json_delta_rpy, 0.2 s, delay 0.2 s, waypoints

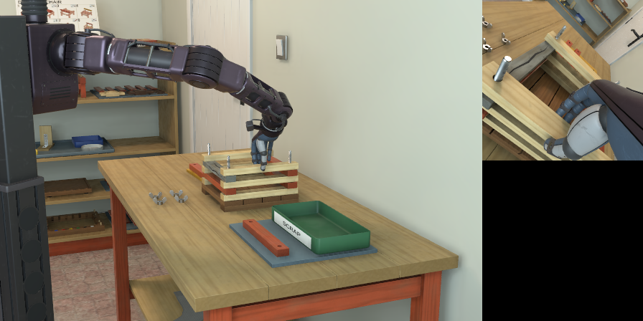R 439 -435 121, 0 0 -100, 57 82 0, 29, tips 13 18 105, 18 59 106, 3 60 106, -11 60 102, -23 61 92. Base. Camera -1029 -1426 544, 79 57 -23, 58 -81 -1

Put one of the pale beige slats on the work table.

{"arm": {"position": {"x": 0.0, "y": 0.1, "z": -2.2}, "rotation": {"roll": -0.1, "pitch": 0.0, "yaw": 0.0}, "grip": 0.11, "thumb": {"thumb_x": 3.0, "thumb_y": 34.2, "thumb_z": -13.9}, "index": {"index_x": -1.1, "index_y": -19.1, "index_z": -6.5}, "middle": {"middle_x": 1.0, "middle_y": -10.2, "middle_z": -3.8}, "ring": {"ring_x": 0.9, "ring_y": -7.6, "ring_z": -1.8}, "little": {"little_x": 0.0, "little_y": -5.3, "little_z": 0.0}}}
